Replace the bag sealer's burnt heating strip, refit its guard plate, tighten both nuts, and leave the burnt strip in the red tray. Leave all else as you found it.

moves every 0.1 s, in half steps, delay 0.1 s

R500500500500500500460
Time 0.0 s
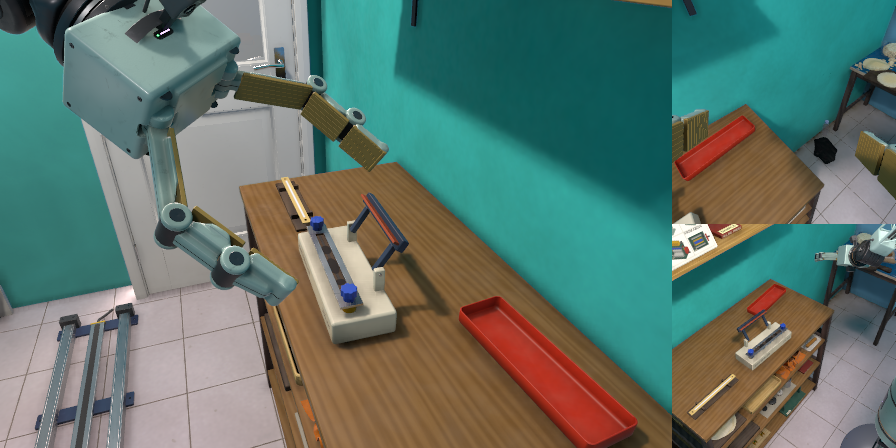C531 R501554343577558475457518411176e369407356

R498502502504504499460
R496504503510508499460
R493510505518516498460
R487514508528524498460
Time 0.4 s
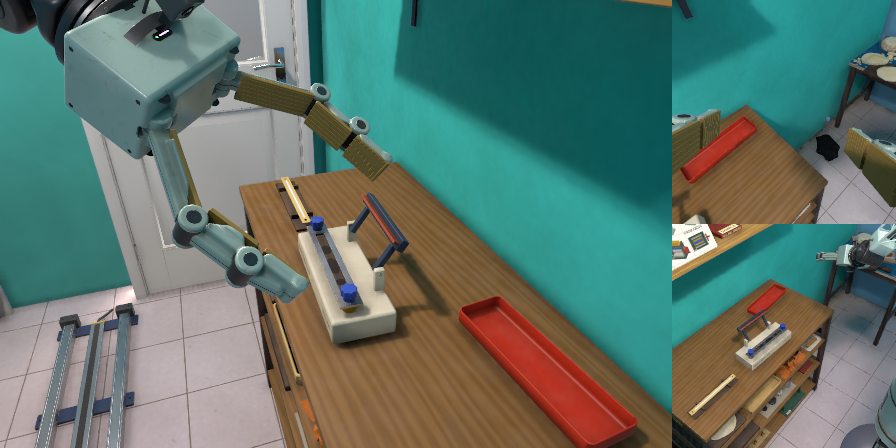C531 R500555343577559475454523414148e369407356

R484518514538534497460
R478522519548542496460
R477528527554548495460
R474528530556552495460
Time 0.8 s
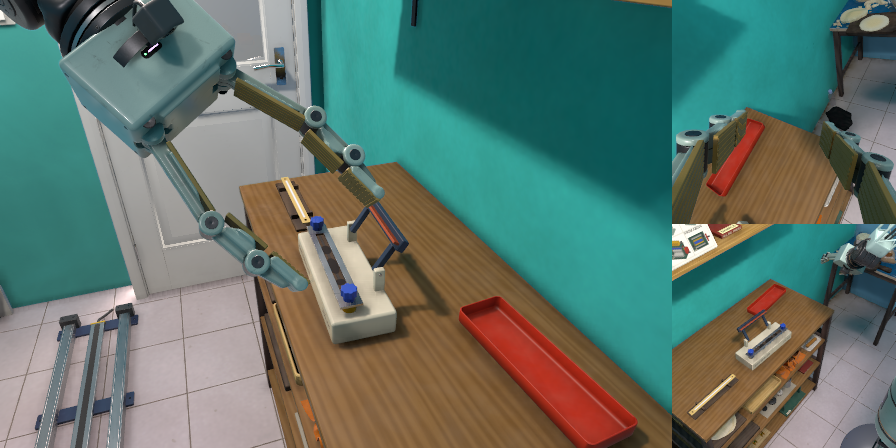C531 R496559347571565473435548442090e369407357

R472528536558554494460
R473528540558556494500
R473528544558556496500
R474526546558556496500
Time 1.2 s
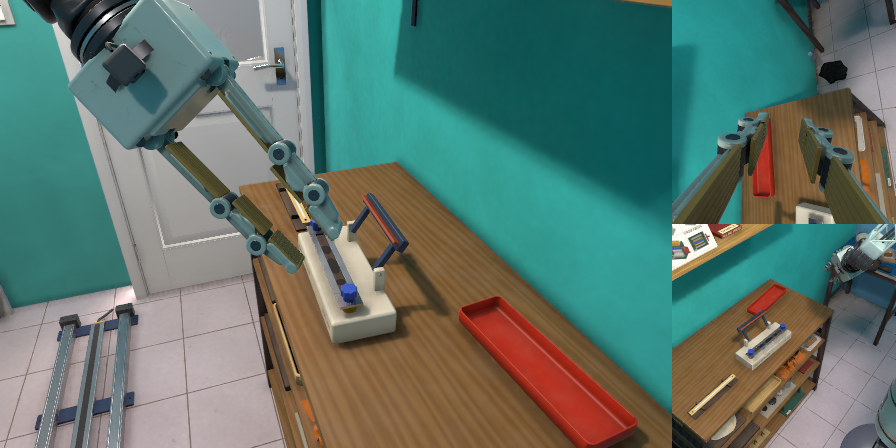C531 R490565355564572474425566498043e369408360

R472524548556556497500
R473524552556558497500
R473524558556560499500
R474520560556560499500
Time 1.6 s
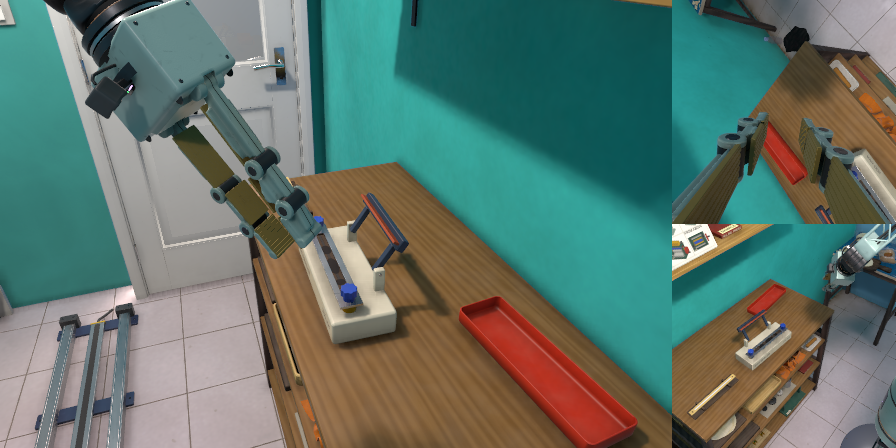C531 R484570366557580479440557556043e369408362

R476518562554560499500
R476518564554560499500
R477516568555560501500
R477514568555560503500
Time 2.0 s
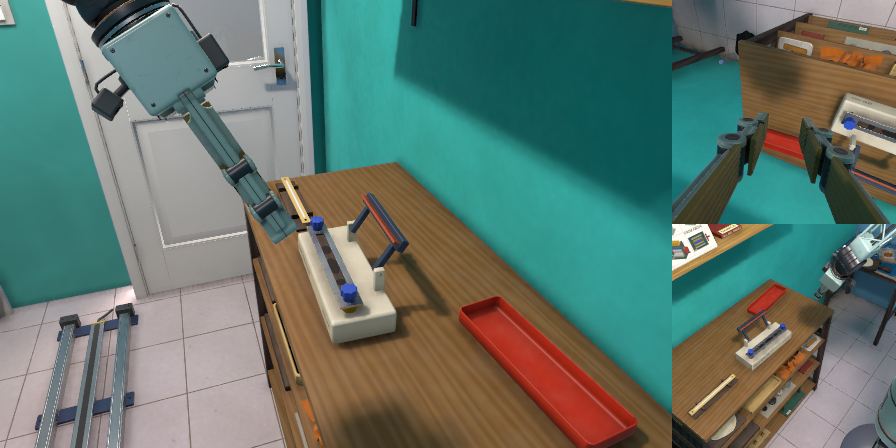C531 R479574380551585487478527594043e369408365

R479510569553562503500
R481508571553562503500
R481506573553562505500
R481504573553562505500
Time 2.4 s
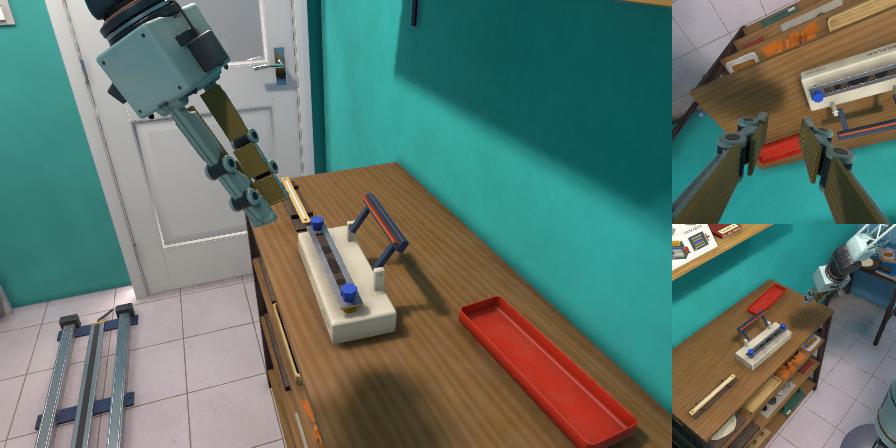C531 R474575395546589497526489596043e368408367

R484504575551562507500
R484502575552562509500
R487498572552564509500
R487496572550564510500
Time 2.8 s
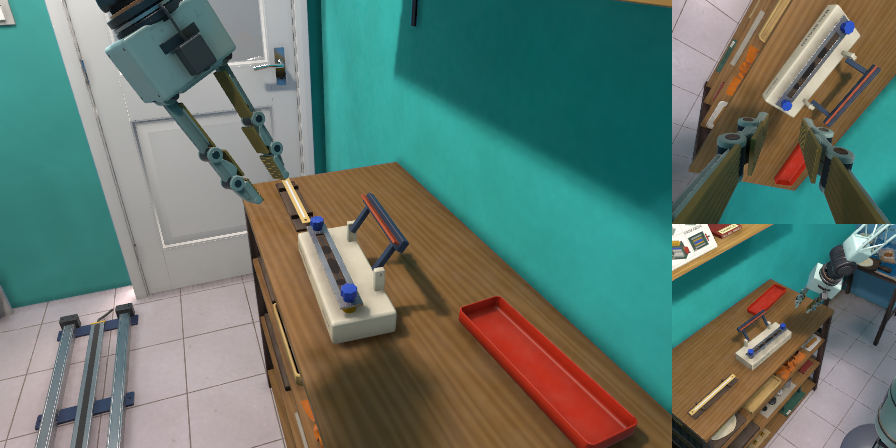C531 R471575411544590508568461563043e368408369

R488496574550564512500
R490494574550562514500
R491490572550562514500
R489490570550564516500
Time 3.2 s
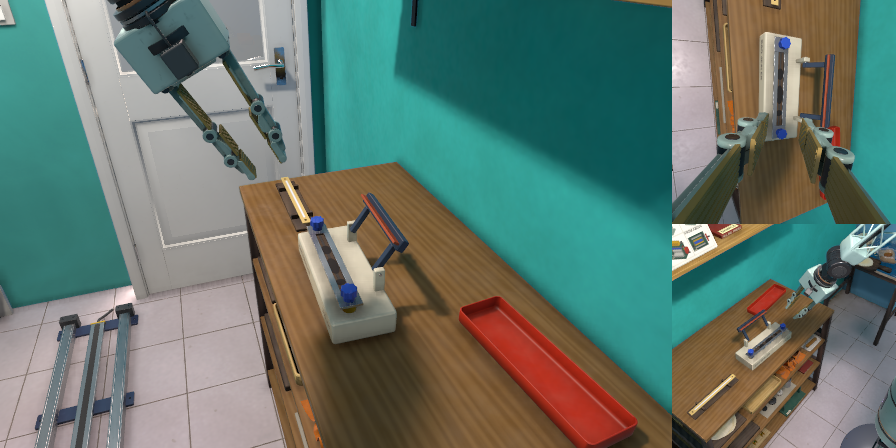C531 R469572426543588519589455506043e367408371

R491490568546560516500
R492490560542554515500
R493492553536546511500
R491492541527536509500
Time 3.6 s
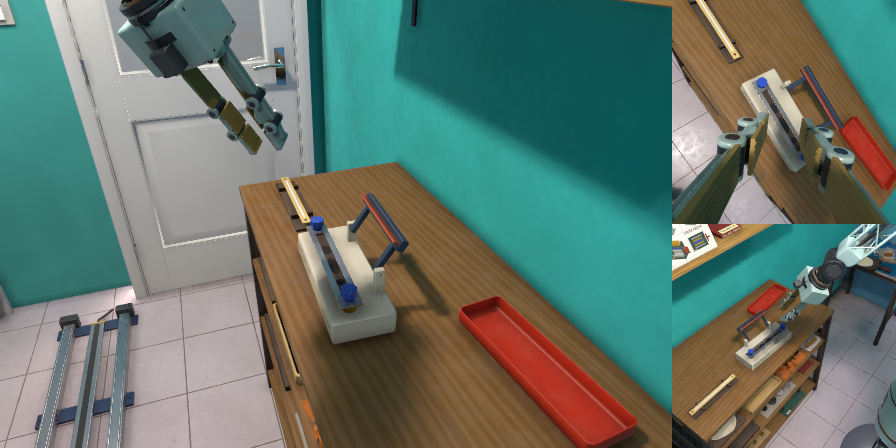C531 R468570439544586528584472454043e367408373

R494492533519524508500
R493494525513516504500
R494496517508510503500
hold
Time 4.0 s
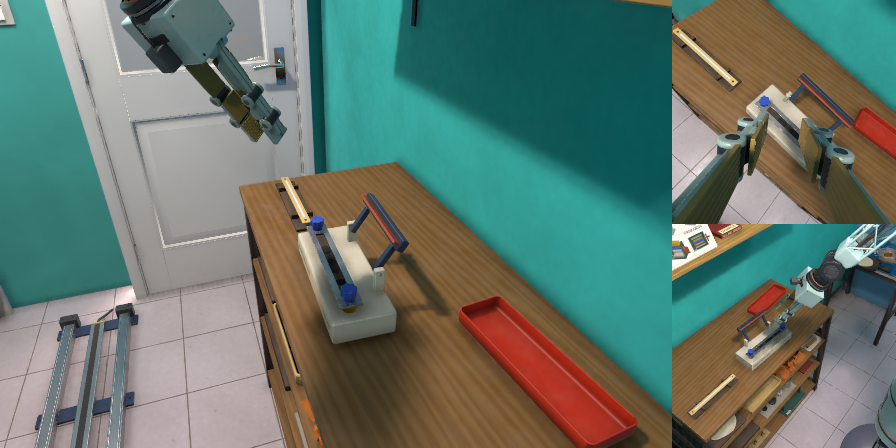C531 R468568444545584531575483436043e366408374

R499500506502500500500
R499500504
hold
hold
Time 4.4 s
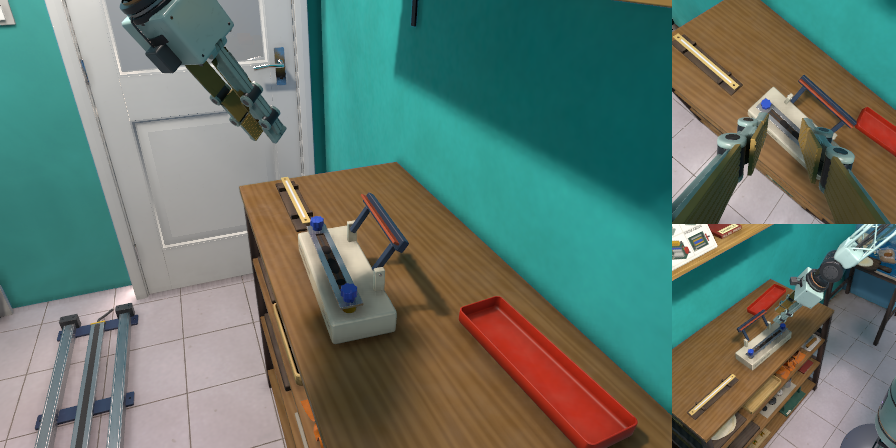C531 R467568445545584532575484436043e366408374

R500500500
R500504500
R500514500e500514500
R500528500e498530498
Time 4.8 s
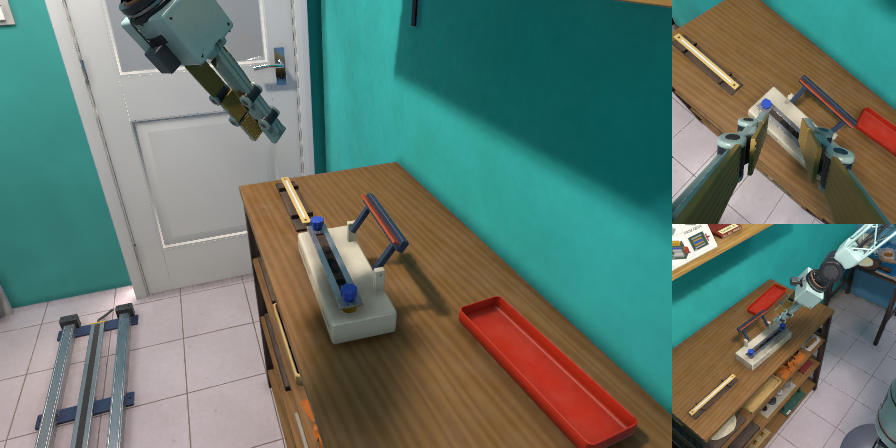C531 R467569445545584532575484436043e366408374

R500540500e500540500
R500548500e504542503
R500552500e507544505
R500546500e502542502
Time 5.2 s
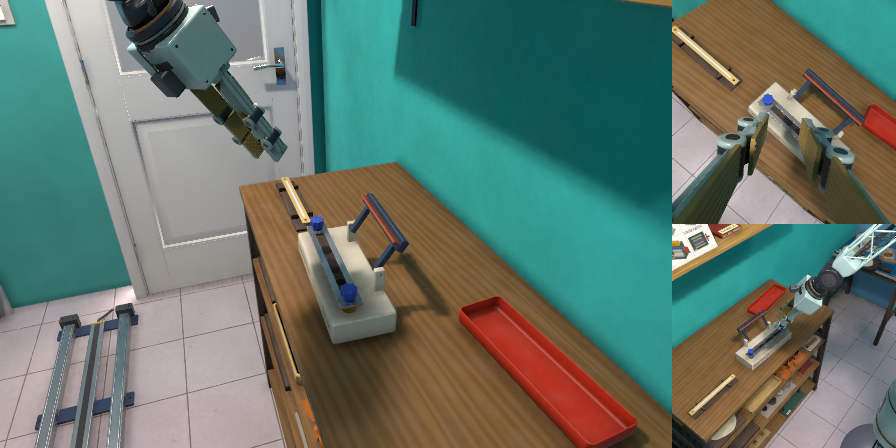C531 R467578445545584532575484436043e367416374

R500540498e498540500
R500538500e498540498
R500540500e498542500
R500542500e500542500
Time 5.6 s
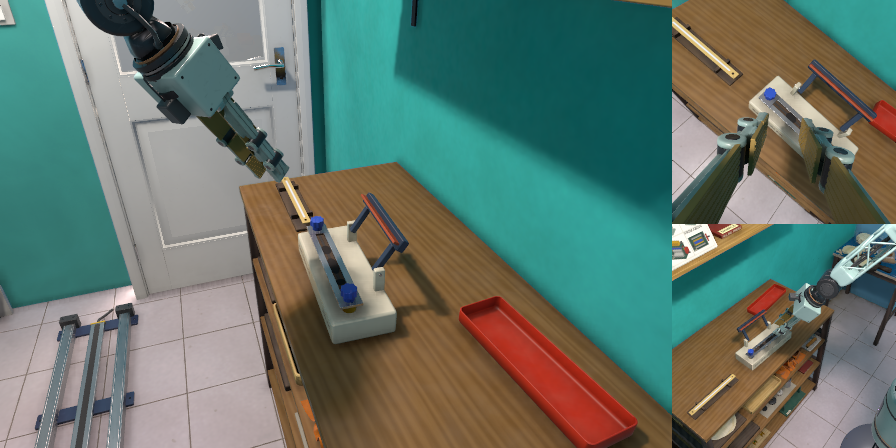C531 R467588445545584532575484436043e367425375

R500544498e500542502
R500542500e500542500
R500540500e498542500
R500540500e498542498
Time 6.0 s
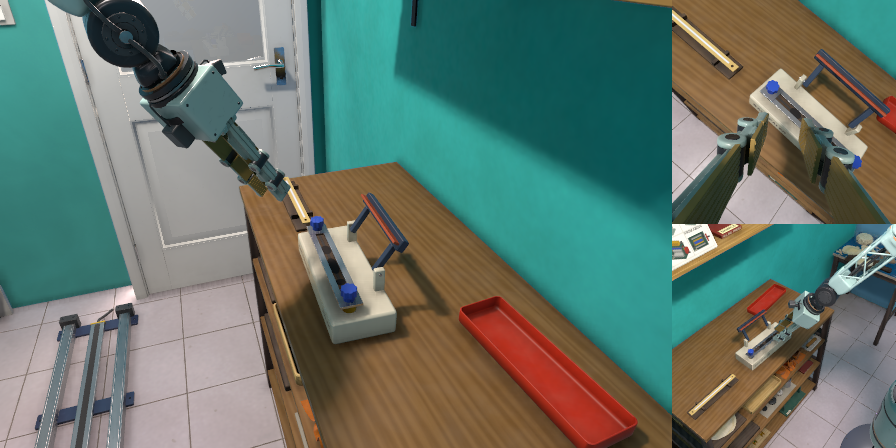C531 R467597445545584532575484436043e368434375

R500536500e494540497
R500522500e489532493
R500510500
R500502500
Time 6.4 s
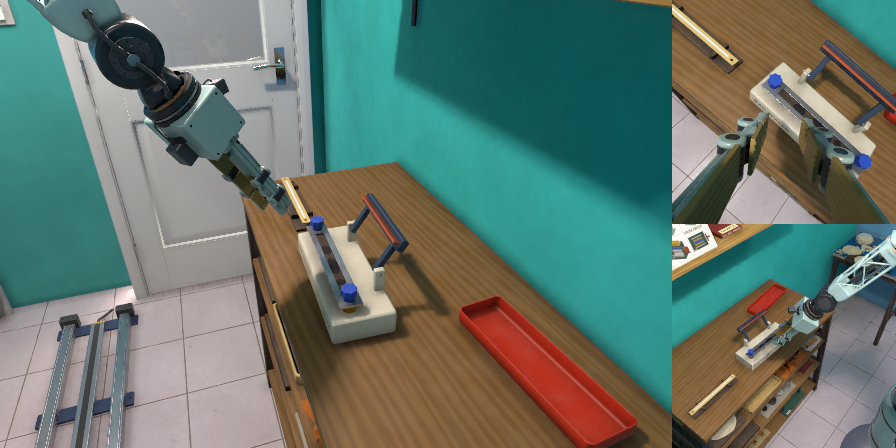C531 R467603445545584532575484436043e366443374

hold
hold
hold
R505506509497500504500
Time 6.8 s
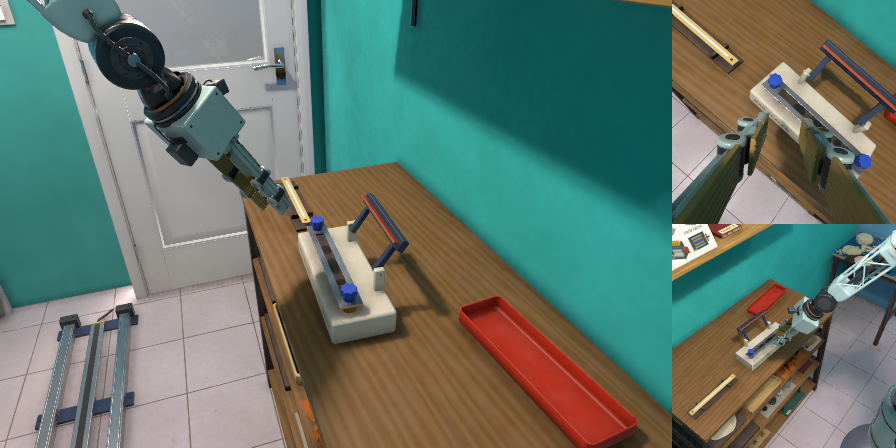C531 R467603445545584532575484436043e366443374

R514510518495502509500
R524518529490502515500
R529522537486502520500
R536528548485502524500
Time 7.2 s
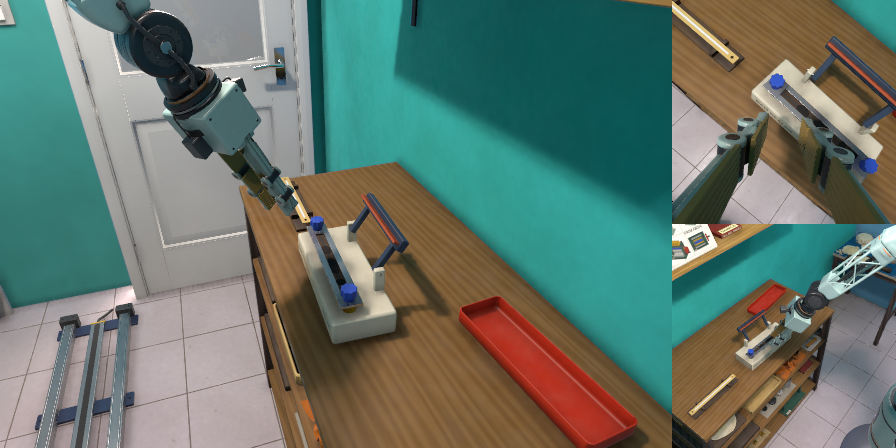C531 R471606449538589527575487436043e371445378

R541530553483502526500
R541532555484502528500
R541532553483502526500
R539528549485502522500
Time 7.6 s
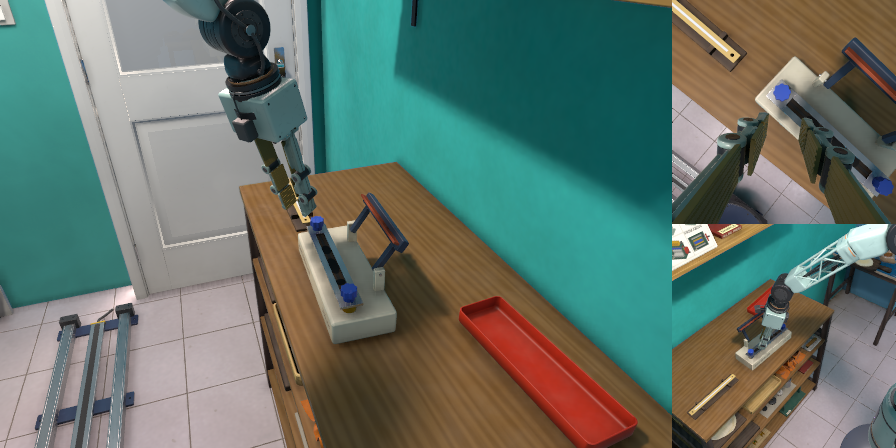C531 R480612461518597514576495435043e389453392

R534526544486502520500
R527522535488502516500
R522518527491502511500
R513510521495500507500
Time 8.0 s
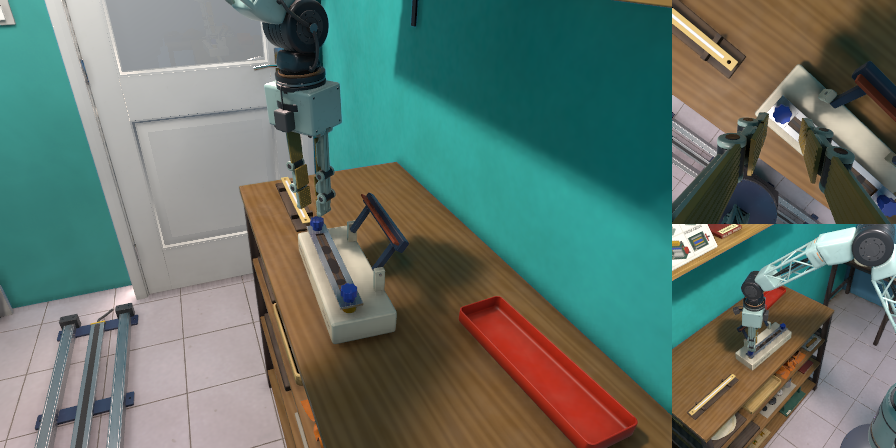C531 R486617469503600502576499435043e405465406

R510508513499500504500
R503504506
R502502502500500500500
hold
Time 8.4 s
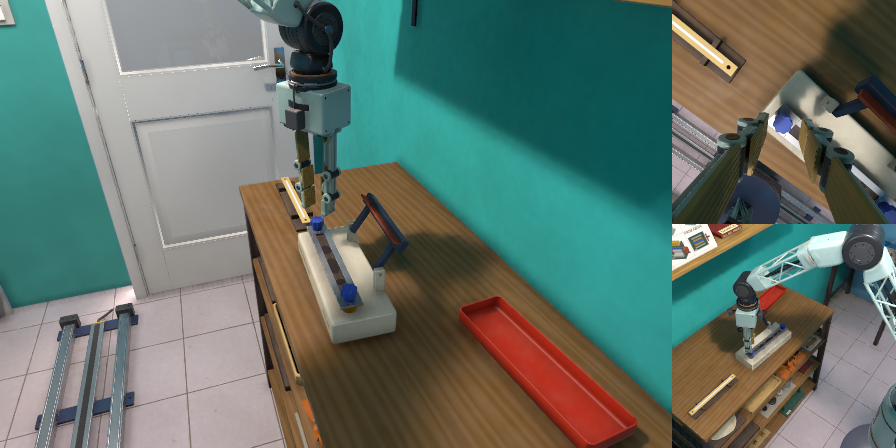C531 R488618472500600500575500434043e410470411

hold
R500500500
hold
hold
hold
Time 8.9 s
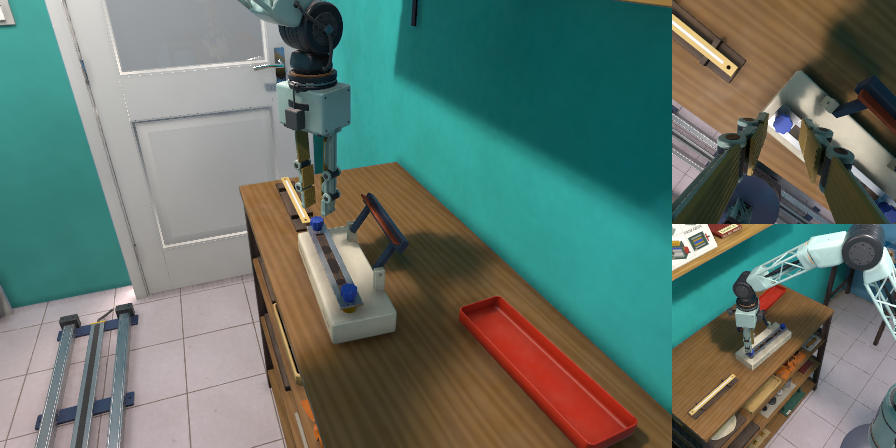C531 R488619472500600500576500435043e410470411

R498512498
R495526495
R496534497
R498534498
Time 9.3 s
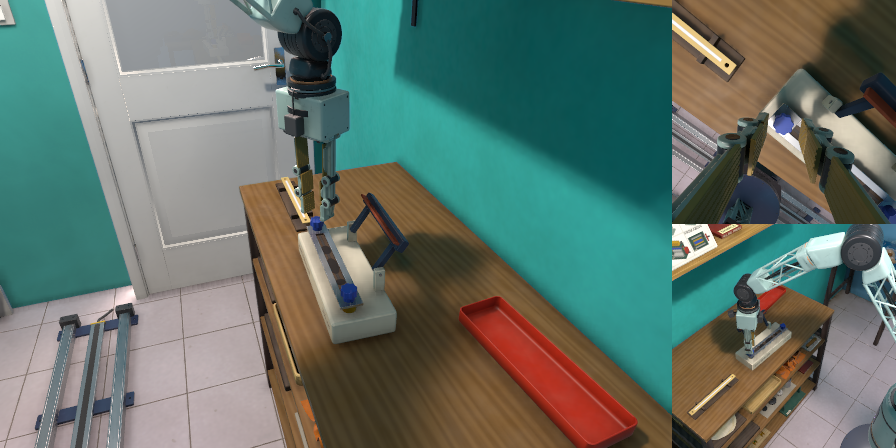C531 R488622471500600500576500435043e411470411

R498528500
R500522500
R500510500
hold
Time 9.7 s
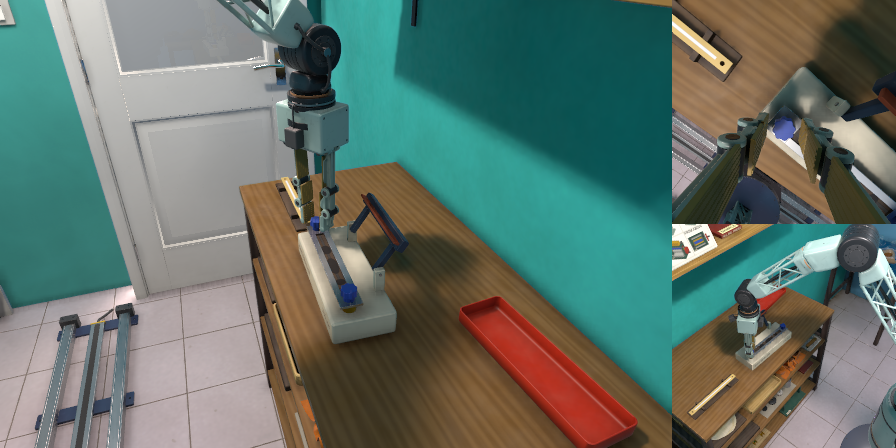C531 R487628471500600500576500435043e413472413

hold
R500500500500500500460
R500500500500500500460
R500500500500500500460
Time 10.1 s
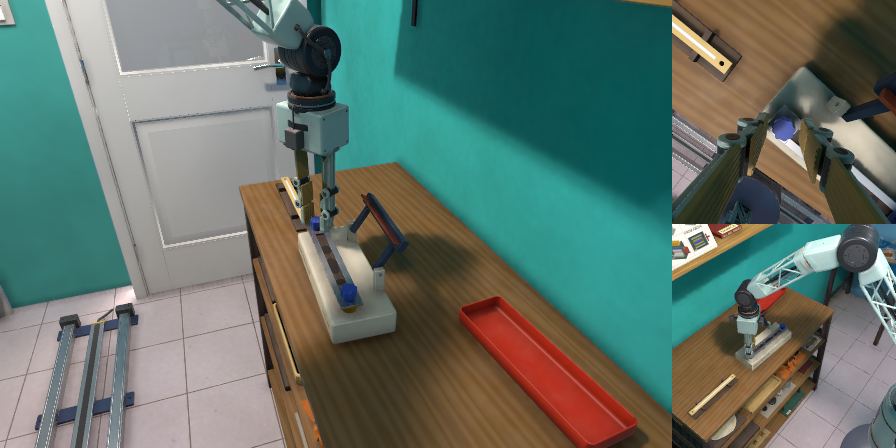C531 R487628471500600500576500435039e413473413

R500500500500500500467
hold
hold
hold
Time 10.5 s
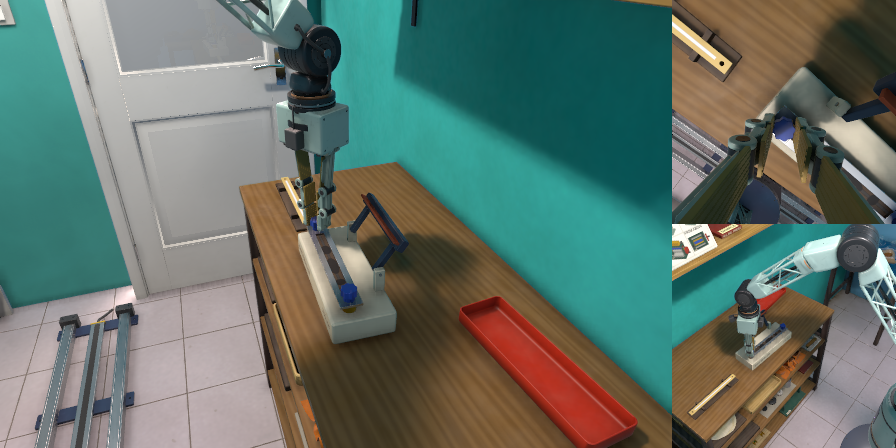C531 R487628471500600500576500435027e413473413

hold
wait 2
R500500500500470500500
R500500500500440500500
R500500500500426500500
